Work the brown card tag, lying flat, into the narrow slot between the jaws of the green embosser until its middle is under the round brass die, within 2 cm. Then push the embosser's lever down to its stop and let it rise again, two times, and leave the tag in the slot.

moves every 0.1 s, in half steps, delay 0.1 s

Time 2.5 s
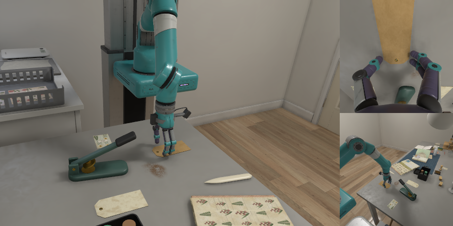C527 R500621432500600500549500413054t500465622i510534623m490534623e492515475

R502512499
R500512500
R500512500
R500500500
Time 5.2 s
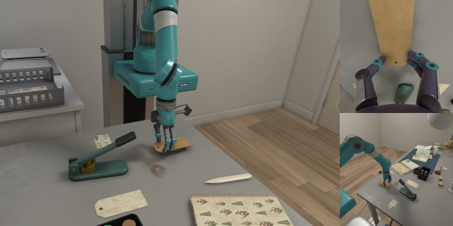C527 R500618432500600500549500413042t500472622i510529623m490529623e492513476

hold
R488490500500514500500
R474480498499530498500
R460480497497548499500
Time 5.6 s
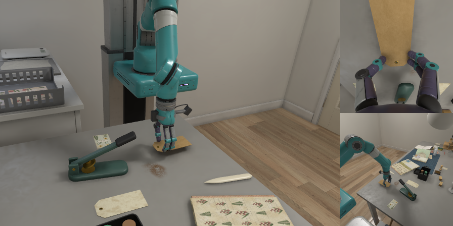C527 R500617431500600500546500411042t500472622i510529623m490529623e492513476

R450488496497560499500
R444494494497564499500
R443496497496566497500
R445496496498566496500
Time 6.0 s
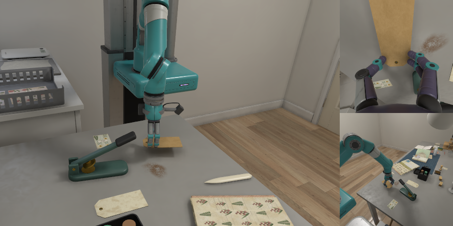C527 R490614431501600498509498400042t500472622i510529623m490529623e486510477

R445494496498566496500
R444496494499566498500
R444496494497566499500
R444494494498566496500
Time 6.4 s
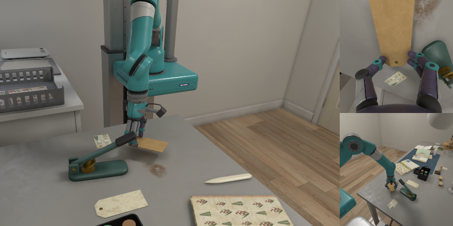C527 R479613430502600496462497407042t500472622i510529623m490529623e479509478

R444494494498566496500
R444500489498566496500
R445508482498566496500
R445518471500564496500
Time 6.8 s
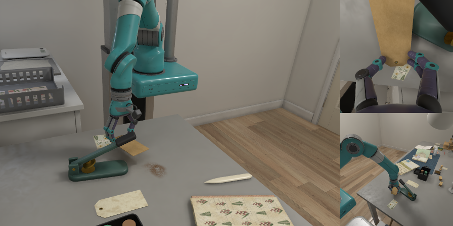C527 R467613428502600494424498435042t500472622i510529623m490529623e473510478

R448528463501558497500
R452526462499538498500
R457518471500520500500
R473508485
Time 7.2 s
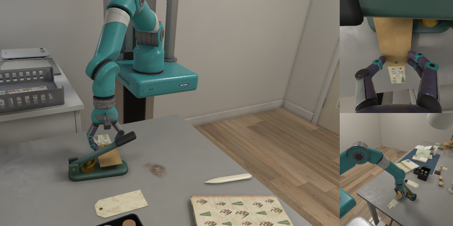C527 R457617421502600494405500469042t500472622i510529623m490529623e466518474

hold
R500500500498500501500
hold
hold
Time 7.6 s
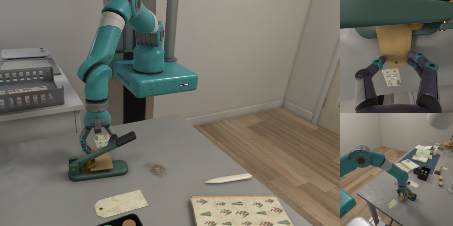C527 R453618419502600494404500472042t500472622i510529623m490529623e465520473

R495502482
R490502465
R489504463
R489504472
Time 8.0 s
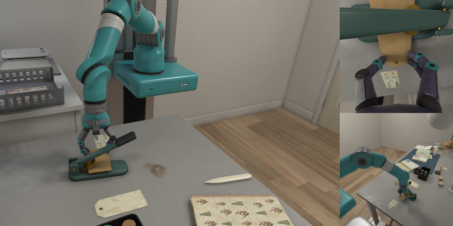C527 R452618416502600493404500472042t500472622i510529623m490529623e464523471

R489504481
R488502486
hold
Rt500510498
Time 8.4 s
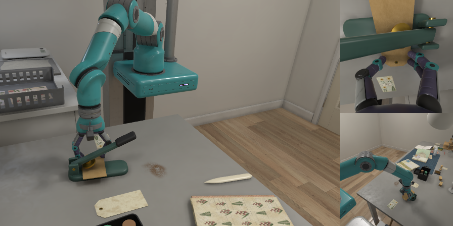C527 R450619412502600494404500472042t500472622i510529623m490529623e463528470

Rt500505499i500496499m500495499
Rt500497500i500502500m500502500
Rt500492500i500507500m500506500
Rt500490500i500508500m500508500
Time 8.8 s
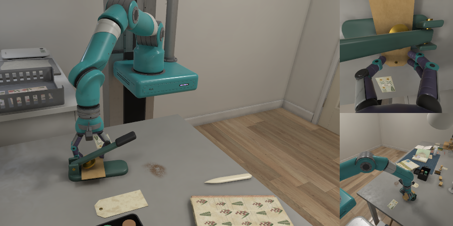C527 R450619411502600493404500472044t500471622i510529623m490529623e463528470

Rt500493500i500506500m500506500
Rt500497500
Ri500501500m500501500
R501500502t500496500i500504500m500504500
R504490516t500494500i500506500m500506500
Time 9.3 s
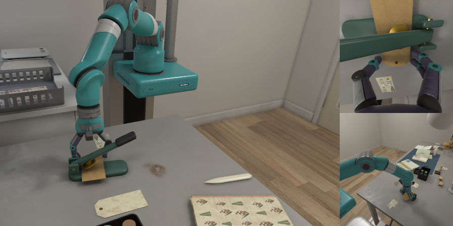C527 R450619411502600493404500472059t500463622i510536623m490536623e463528470

R507478533
R508458539
R505442534
R498420522497500499500
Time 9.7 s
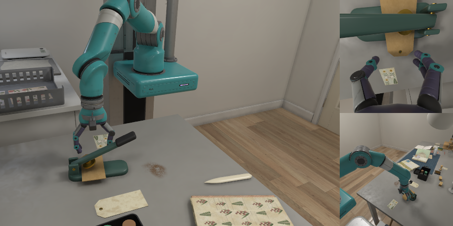C527 R451613417502600493404499472070t500458622i510541623m490541623e464521473

R497404511
R507408487497500499500
R523426462496500502500
R535458442495500503500
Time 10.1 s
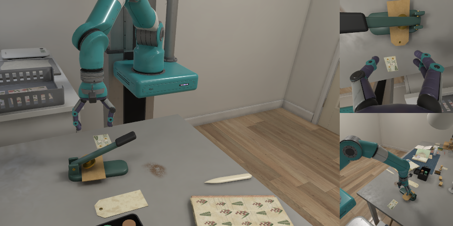C527 R452594416501599490404498472070t500457622i510542623m490542623e466509479

R541484434494500501500
R537508443496500500500
R529518461496500500500
R517516481
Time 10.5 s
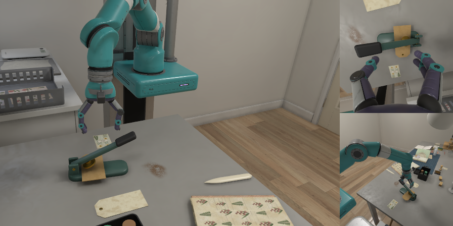C527 R459593406500599487404497472070t500457622i510542623m490542623e469514475

hold
hold
hold
R508514502
R518532504
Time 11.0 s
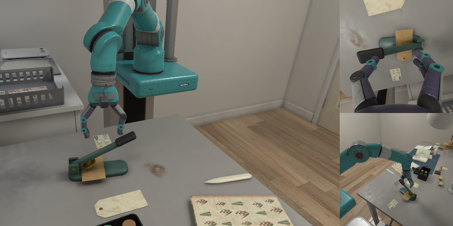C527 R461594404501599486404497472070t500457622i510542623m490542623e470516474

R523548505
R523554505
R519552506
R514546504
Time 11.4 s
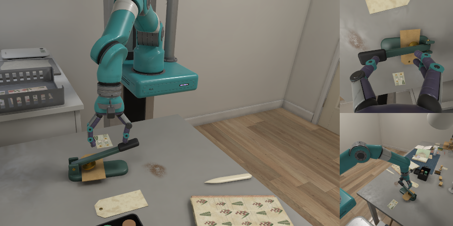C527 R465602405501599486404497472070t500457622i510542623m490542623e472518472

R508534502
R505526502t500499500
R503520501
R502516499
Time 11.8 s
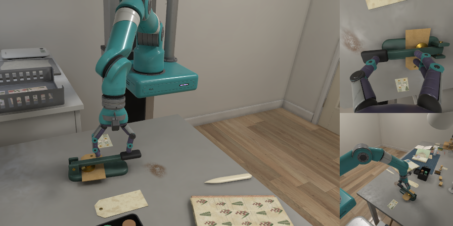C527 R467610406501599486404497472070t500458622i510542623m490542623e473521471

R500510500
hold
hold
R500492500
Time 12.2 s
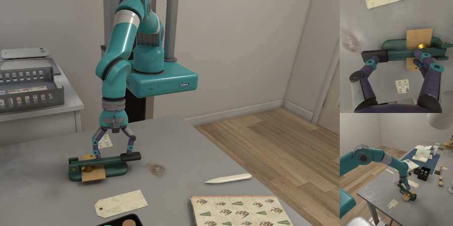C527 R467611406501599486404497472070t500457622i510542623m490542623e473522470

R497472499
R489452497
R483442493
R477442492
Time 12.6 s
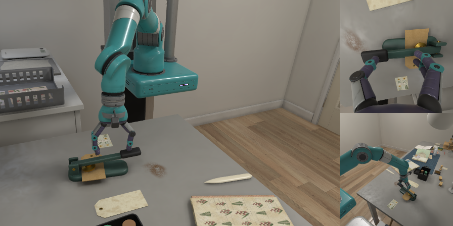C527 R466606406501599486404497472071t500457622i510542623m490542623e473520472

R475444491
R477458495
R484472495
R492486498
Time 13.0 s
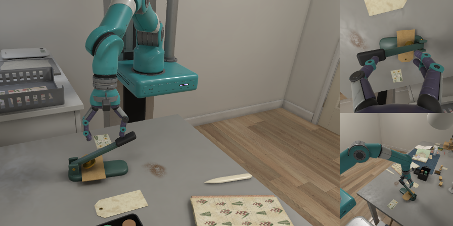C527 R461595404501599486404497472071t500457622i510542623m490542623e471517473

R499498498
R510516501
R519534506
R525548509
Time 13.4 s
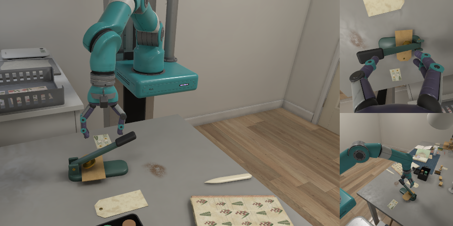C527 R461596404501599486404497472071t500456622i510542623m490542623e471517473

R524556507
R519554506
R514548504
R509534504
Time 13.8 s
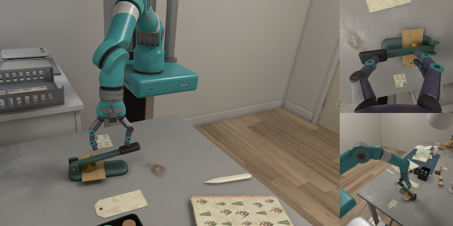C527 R465605405501599486404497472071t500457622i510542623m490542623e473519472

R506526503t500501500
R503520501
R502516499
R499510498
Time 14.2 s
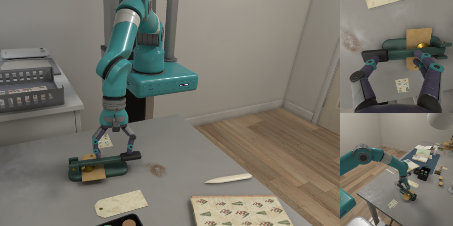C527 R467611406501599486404497472070t500457622i510542623m490542623e473522470

hold
Rt500500501
hold
R502506499
